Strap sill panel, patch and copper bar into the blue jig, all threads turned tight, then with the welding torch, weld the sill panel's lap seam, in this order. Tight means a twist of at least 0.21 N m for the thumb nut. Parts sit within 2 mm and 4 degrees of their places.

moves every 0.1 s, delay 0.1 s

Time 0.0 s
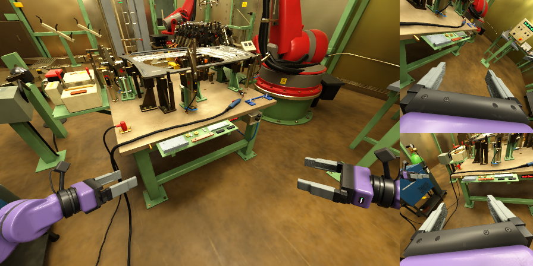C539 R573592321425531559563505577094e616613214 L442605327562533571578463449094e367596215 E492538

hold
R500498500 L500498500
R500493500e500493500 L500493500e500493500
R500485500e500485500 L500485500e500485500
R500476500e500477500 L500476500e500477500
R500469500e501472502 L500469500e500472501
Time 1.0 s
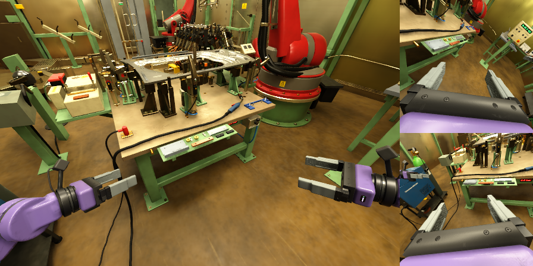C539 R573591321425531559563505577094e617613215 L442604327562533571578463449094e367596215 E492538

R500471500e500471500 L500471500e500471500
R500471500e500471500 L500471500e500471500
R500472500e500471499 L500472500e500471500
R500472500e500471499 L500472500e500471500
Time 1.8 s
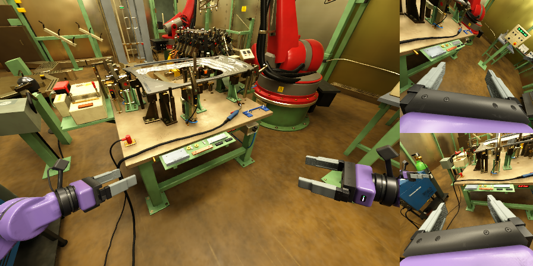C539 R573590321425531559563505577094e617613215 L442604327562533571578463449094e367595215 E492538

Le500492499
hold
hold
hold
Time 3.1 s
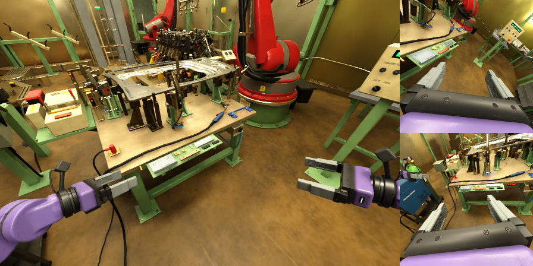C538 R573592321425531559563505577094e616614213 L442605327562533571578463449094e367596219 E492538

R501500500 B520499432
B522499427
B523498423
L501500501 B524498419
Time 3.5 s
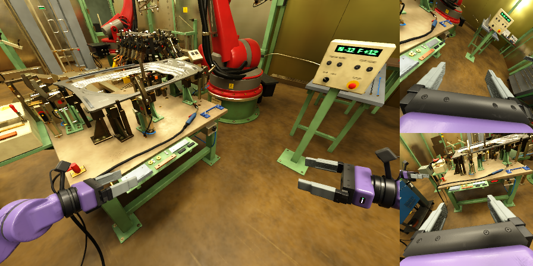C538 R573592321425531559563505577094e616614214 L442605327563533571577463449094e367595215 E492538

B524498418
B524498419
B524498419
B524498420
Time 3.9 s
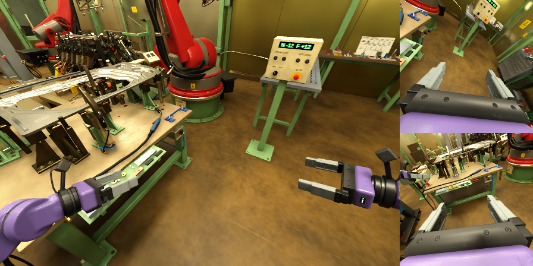C539 R573592321425531559563505577094e616614212 L442605327563533571577463449094e367595221 E492538

B523498424
B521498428
B520498433
B518499439
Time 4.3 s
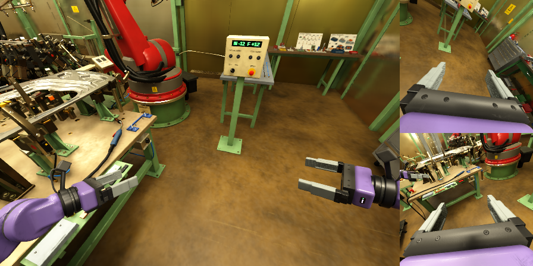C539 R573592321425531559563505577094e616614212 L442605327563533571577463449094e367595219 E492538

L500499499 B516499447
B514499454
B511499462
R499500500 L499500499 B508499472
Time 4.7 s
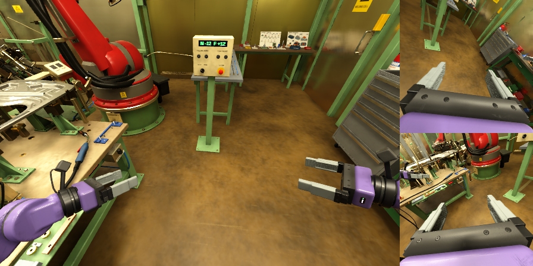C539 R573592321425531559563505577094e616614213 L442605327563533571578463449094e367595217 E492538

B505499481
B503499490
L498499499 B503499497
R499500500 B508499500
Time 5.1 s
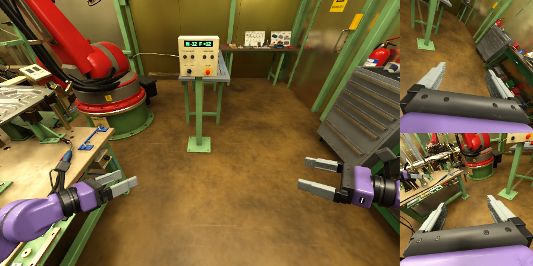C539 R573592321425531559563505577094e616614214 L442605327562533571578463449094e367595215 E492538

L499500500 B516499501
L500501502 B524500502
B531500504
B538500504
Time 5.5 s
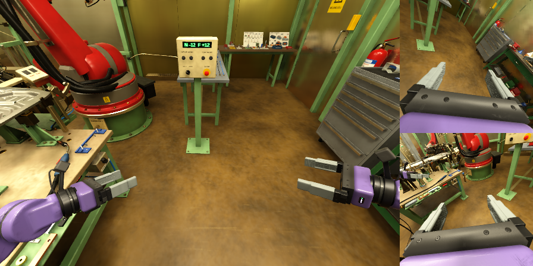C538 R573592321425531559563505577094e616614215 L442605327562533571578463449094e367596215 E492538

B545500503
B551500503
B556500502
B561500502
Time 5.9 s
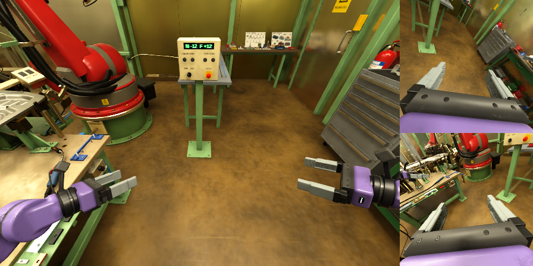C538 R573592321425531559563505577094e616614218 L442605327562533571578463449094e367596218 E492538

B565500502
B569500502
B571501502
R500500501 B572501502
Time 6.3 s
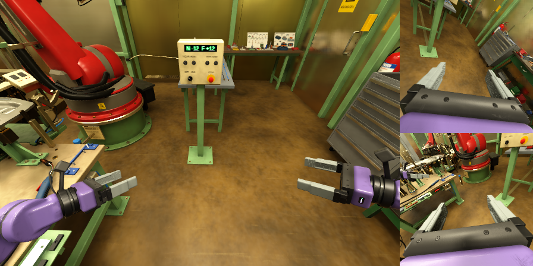C538 R573592321425531559563505577094e616614219 L442605327562533571578463449094e367596218 E492538

B573501501
B573500500
B572500500
B570500500
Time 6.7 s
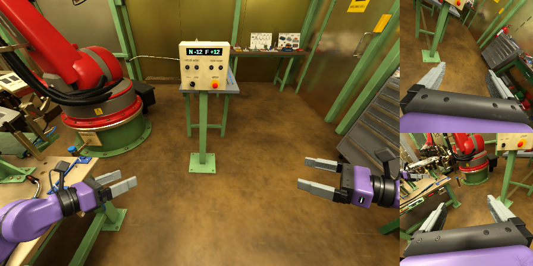C539 R573592321425531559563505577094e616613218 L442605327562533571578463449094e367596218 E492538

B567501500
B564500500
B560500499
B555500499
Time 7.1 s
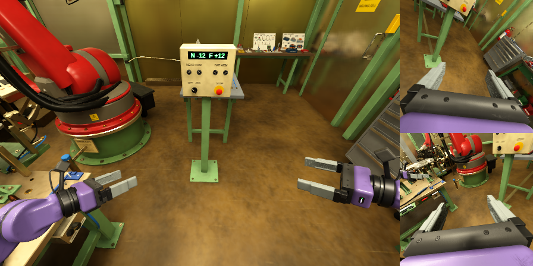C539 R573592321425531559563505577094e616613217 L442605327563533571577463449094e367596217 E492538

B549500501
B543500500
B537500500
B530500500
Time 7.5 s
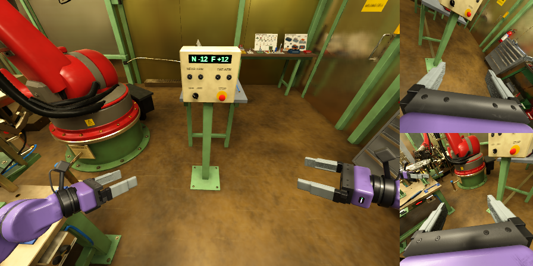C539 R573592321425531559563505577094e616613216 L442605327563533571577463449094e367596216 E492538

B522500500
B514500500
B507500499
B503500502
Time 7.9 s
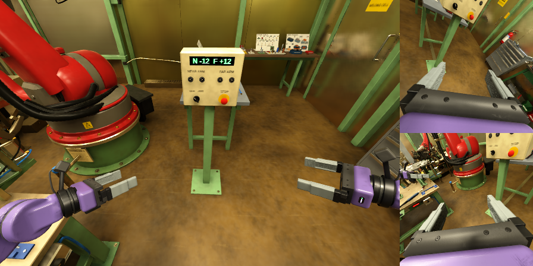C539 R573592321425531559563505577094e616613214 L442605327563533571577463449094e367596214 E492538

B503500508
B507500516
B511501524
B515501532
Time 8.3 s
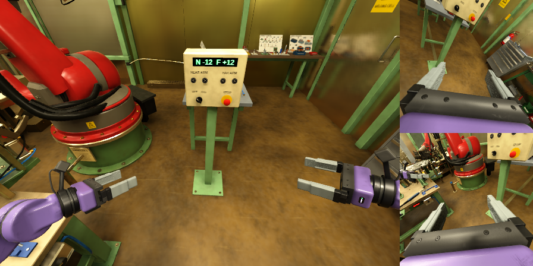C538 R573592321425531559563505577094e616614217 L442605327562533571578463449094e367596214 E492538

R499500502 L499501501 B518501539
R499500501 L499500500 B521501545
B523502552
R499500501 L499500500 B526502558
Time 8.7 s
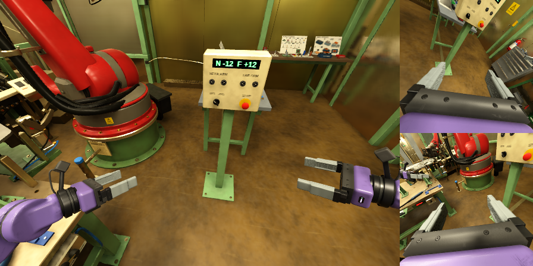C538 R573592321425531559563505577094e616613219 L442605327562533571578463449094e367596213 E492538

B529502562
B532502566
R499500501 B533503572
L499501500 B535503576
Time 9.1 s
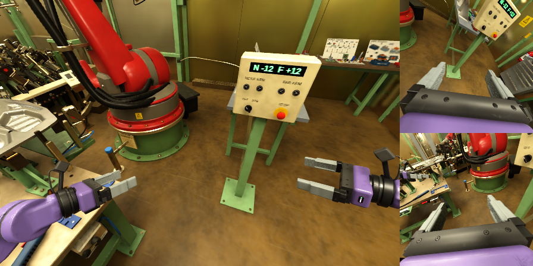C538 R573592321425531559563505577094e616613220 L441605327562533571578463449094e367596212 E492538

B536503578
B537503580
R499500500 B538503583
B539503583
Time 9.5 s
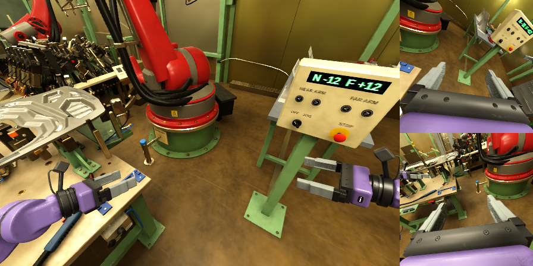C539 R572592322425531559563505577094e616613215 L441605327562533571578463449094e367596214 E492538

B539503584
B539504584
B538504583
B537503580
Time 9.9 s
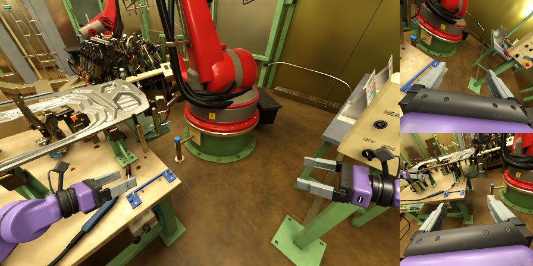C539 R572592321425531559563505577094e616613214 L441605326562533571578463449094e367596214 E492538

B536503576
B535503575
B533503572
B530503567
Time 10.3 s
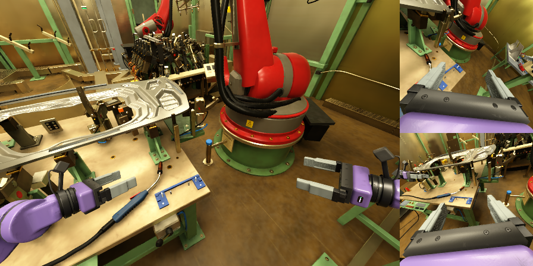C539 R572592321425531559563505577094e616613219 L441605326562533571578463449094e367596212 E492538

B528503561
L500499499 B526502555
B524502548
R501500499 B520502543
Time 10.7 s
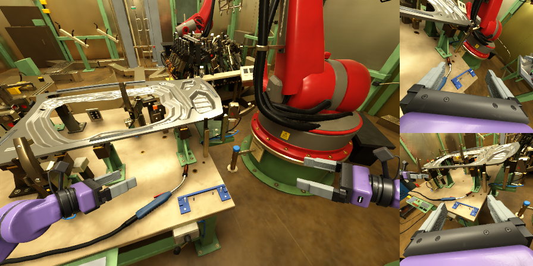C539 R572592322425531559563505577094e617613215 L441605327563533571577463449094e368596214 E492538

B517502537
L501499499 B514501530
B511501523
B507501516
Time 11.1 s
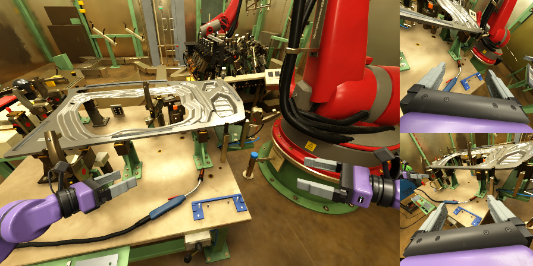C539 R573592321425531559563505577094e617613214 L441605327563533571577463449094e368596214 E492538

R502500499 B504501510
L501499499
hold
hold
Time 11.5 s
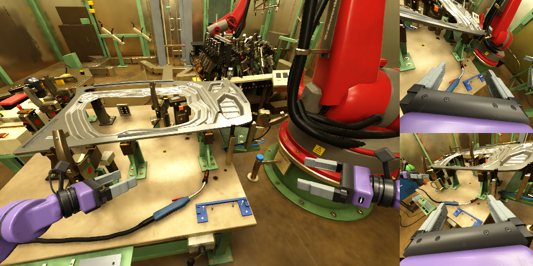C539 R573592321425531559563505577094e616614214 L442605327563533571578463449094e367596214 E492538

hold
hold
hold
L500500500
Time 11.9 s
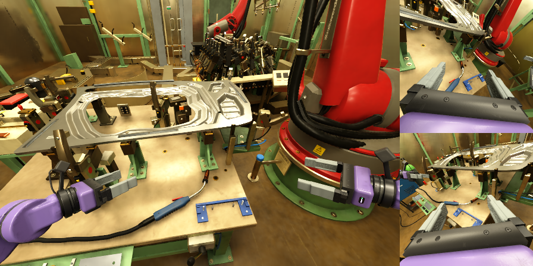C539 R573592321425531559563505577094e616614214 L442605327562533571578463449094e367596214 E492538

hold
hold
B500500500 E509506
E532521
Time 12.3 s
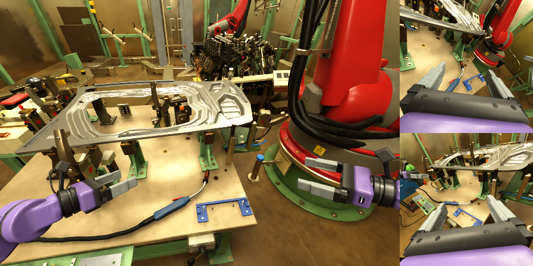C539 R573592321426531559564505577094e616613213 L442605327563533570577463448094e367596215 E493539

E560540
E579553
E576551
E552535
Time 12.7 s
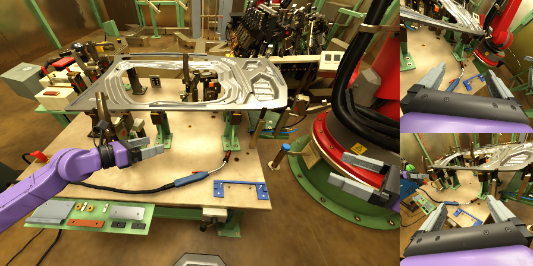C549 R595589299445531577582505557094e607610184 L471602341580533551560463429094e368592254 E509549

hold
hold
hold
hold
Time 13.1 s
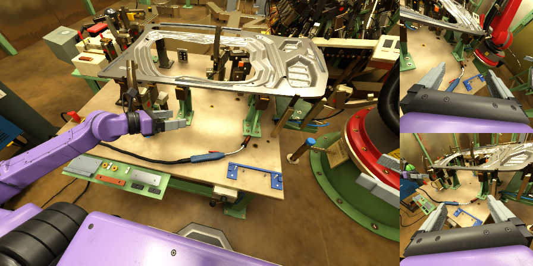C553 R601587290452531582587505549094e602609175 L481601343584533543553463424094e371591267 E514553

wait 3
R501502501499500499500
R503508503498500498500e504492498
R505518505495500496500e507483495
R508529508492500493500e512472494
R510541509489499491500e516463494
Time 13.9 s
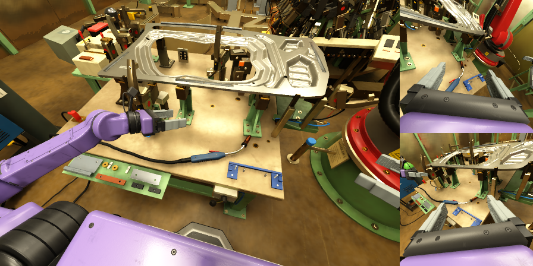C553 R602591291453535581587504549094e604605174 L481600343584533543553463424094e371591267 E514553

R512551510486498488500e521455498
R511561510484497487500e524450503
R509569508484495486500e526448510
R505574504484493486500e526451516
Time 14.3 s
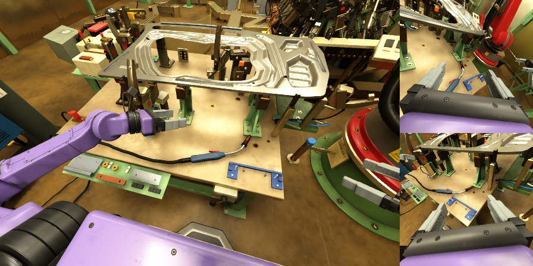C553 R605607294456552574586501550094e611590174 L481600343584533543553463424094e371591267 E514553

R502577500484491487500e526457521
R498575496485490489500e525464526
R495569493487490491500e522471526
R493560491489491493500e518480524
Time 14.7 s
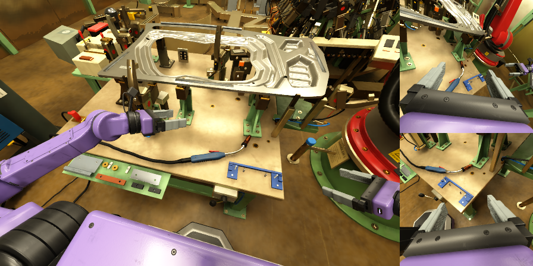C553 R606630295458568560581499559094e619578181 L481600343584533543553463424094e371591267 E514553

R493548491492493494500e512486521
R494534492494495496500e508491514
R496520494e505494509
R498509497
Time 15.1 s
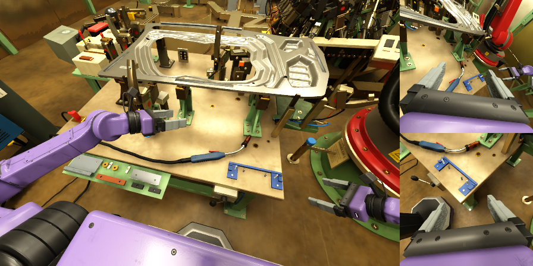C553 R604645292458576550576500565094e622574186 L481601343584533543553463424094e370591266 E514553

hold
hold
hold
hold
L498502501501500501500
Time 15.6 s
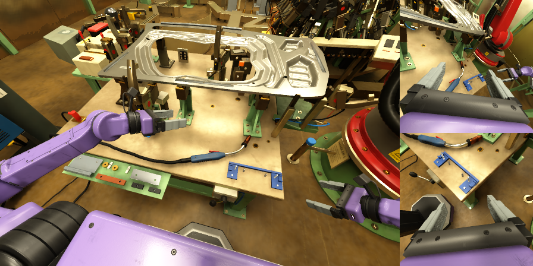C553 R604647292458576549576500565094e623574187 L481601343584533543553463424094e371591267 E514553

L494505503502500503500
L488511505504500505500e499501493
L480517508506500509500e498501489
L472525509507501512500e498499486
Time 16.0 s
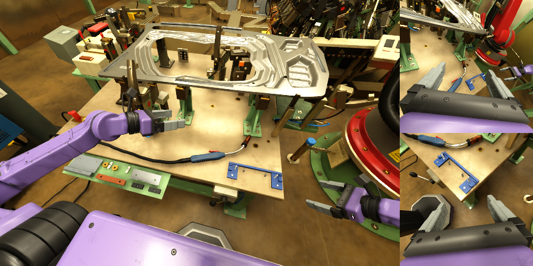C553 R604647292458576549576500565094e623574187 L478603345583535544555468423094e370592265 E514553

L463531511509501516500e497499481
L455537511511502519500e497496478
L446543509512503523500e497494474
L438546506512505526500e497490472
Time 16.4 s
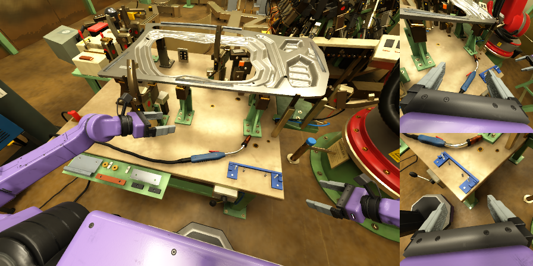C553 R604646292458576549576500565094e623574187 L465614348576545547557488419094e369591258 E514553

L430549501511507529500e497485470
L423549496510510531500e497480469
L417547490509512533500e498474470
L414543484508515534500e499470471
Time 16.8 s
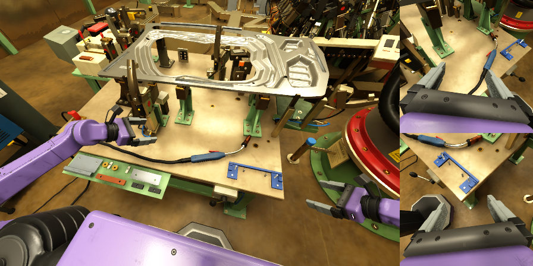C553 R604647292458576549576500565094e623574187 L442629348563561548549516414094e368586248 E514553

L414538479506517535500e500467475
Re500501500 L415531476505519534500e501463478
L419524474503521533500e503462483
Re500499500 L424516473501522530500e503461485
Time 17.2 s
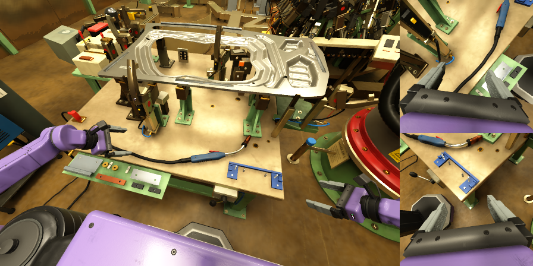C553 R604647292458576549576500565094e623574187 L419639342549576543526534410094e369579242 E514553

L432510474500521527500e504462489
L441504476499520524500e505465494
L450501480498518520500e505468497
L461498484498516517500e505474499
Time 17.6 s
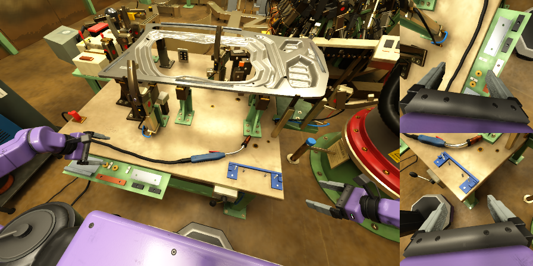C553 R604647292458576549576500565094e623574187 L398643334534588534495538408094e370567237 E514553

Re500498501 L471497488498512512500e504480501
L482498492498508508500
L490499496
hold
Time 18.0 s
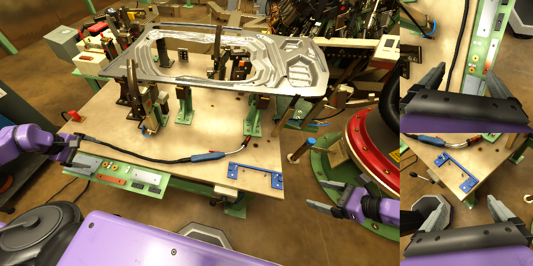C553 R604646292458576549576500565094e623574187 L388641331526592529478534409094e371559237 E514553

hold
hold
L482509496500500500485
L465519492500500500470
L450527489
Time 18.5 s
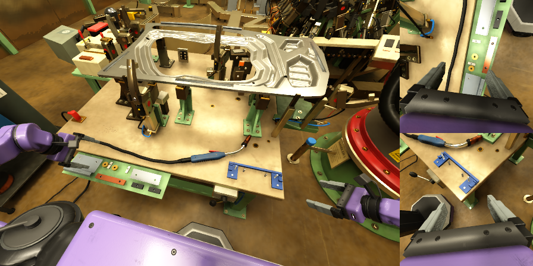C553 R604646292458576549576500565094e623574187 L386642330525593528477534409094e371560237 E514553

L445530488500500500460
L443531488500500501460e497510504
L443531487500500501460e496512508
L443531487500500501460e496512510
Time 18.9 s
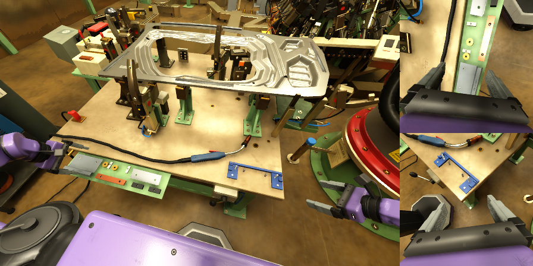C553 R604646292458576549576500565094e623574187 L369652327525593528477534409077e370563238 E514553

L444530487500500501471
L454525490
L465518492
L479511495
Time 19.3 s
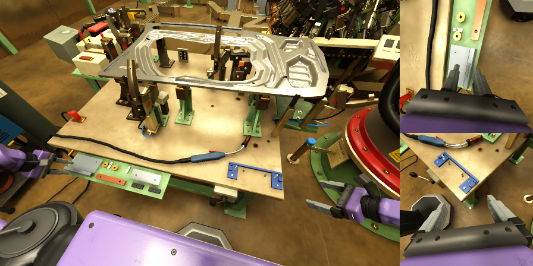C553 R604647292458576549576500565094e623574187 L353661323525593528477534409033e369568242 E514553

L488506497
L494503499
hold
hold
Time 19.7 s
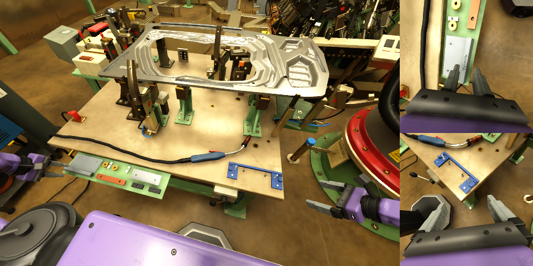C553 R604647292458576549576500565094e623574187 L348663322525593528477534409033e368570243 E514553

hold
hold
L504512504
L507524508
L510532512
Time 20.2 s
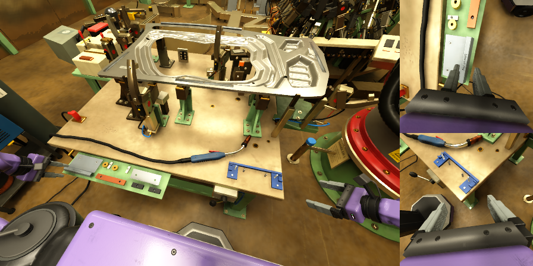C553 R604647292458576549576500565094e623574187 L349665323525593528477534409033e368571245 E514553

L510534513501499500500
L509531511
L508528509e498509520
L506521506500500500500
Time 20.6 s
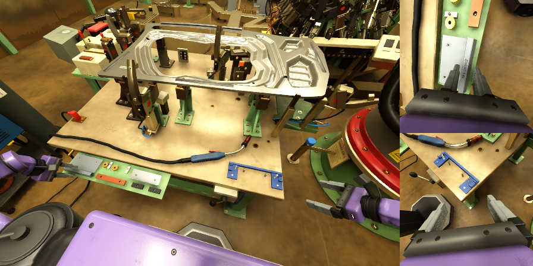C553 R604647292458576549576500565094e623574187 L351674326525593529477534409033e368574249 E514553

L504515504500500500467
L502508501
L501504500
hold
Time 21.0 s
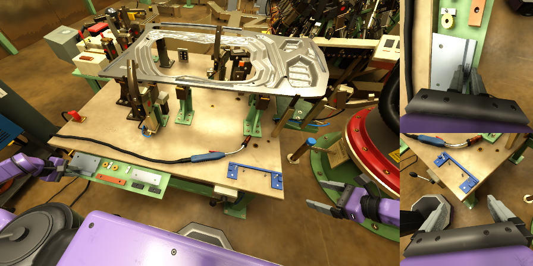C553 R604647292458576549576500565094e623574187 L353679328525592529477535409018e367576253 E514553

hold
hold
L501506500499500499515
L501505499498501499500
L497492497
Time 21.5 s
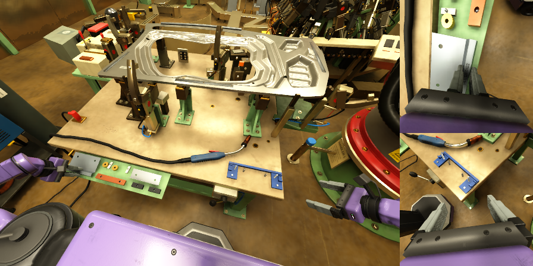C553 R604647292458576549576500565094e623574187 L353680327525592529477534409033e367576254 E514553

L493474492
L490461488
L488456486
L490464489
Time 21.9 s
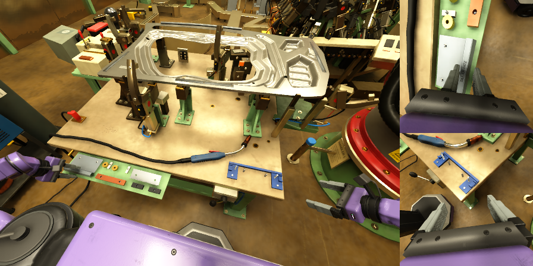C553 R604647292458576549576500565094e623574187 L351673325525593528477534409033e368573247 E514553

L493476493
L497487497
L498493498e501495497
Le500496501
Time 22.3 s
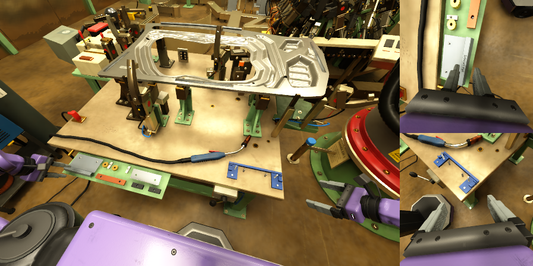C553 R604647292458576549576500565094e623574187 L349665323525593528477534409033e368571244 E514553

hold
hold
hold
hold
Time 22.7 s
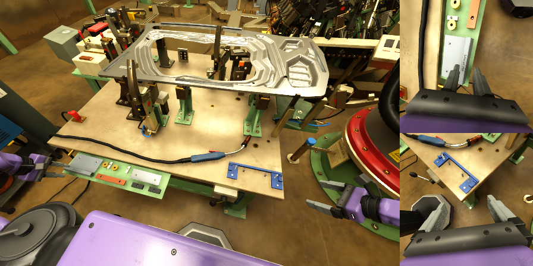C553 R604646292458576549576500565094e623574187 L348664322525593528477534409033e368570244 E514553

L504512505
L508523509
L510531512
L510533512
L509530511
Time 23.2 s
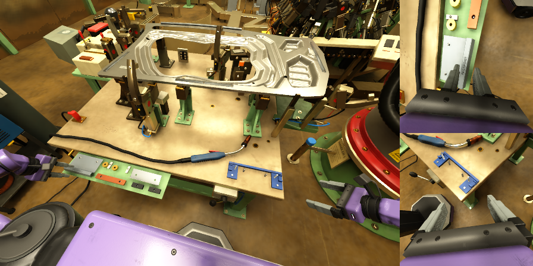C553 R604646292458576549576500565094e623574187 L350670325526593527477534409033e368572247 E514553

L508526509
L505520506
L503514503501500500467
L502508501
